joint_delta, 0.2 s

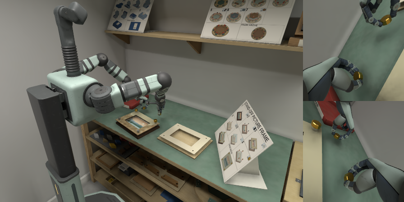R joints 103 26 46 88 20 6 -59, 586 -109 937, 0 1 -100, 84 54 0, 19, tips 13 22 104, 20 54 106, 5 54 105, -9 37 47. L joints 106 7 33 83 20 12 -26, 599 66 918, 0 1 -100, -96 28 0, 19, tips 12 -23 104, 20 -55 105, 5 -55 104, -9 -36 47. Torso joints 826. Base. Camera -343 -886 1617, 66 61 -43, 68 -74 -1

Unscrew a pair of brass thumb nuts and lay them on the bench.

R451454525487585634689485t501515496i499492498m500494498r500500500 L466496483474462501468485t501488496i499506498m500507497r500500500 B500500500
